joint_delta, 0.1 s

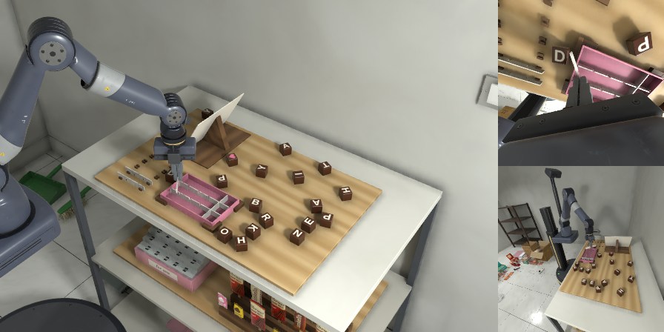R joints 34 42 85 1 53 -72, 454 -262 74, 0 1 -100, 61 -80 0, 1. Torso joints 520. Base. Camera -382 -1138 1085, 62 46 -63, 60 -80 0

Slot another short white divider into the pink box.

R543533443500523627499 B500500500
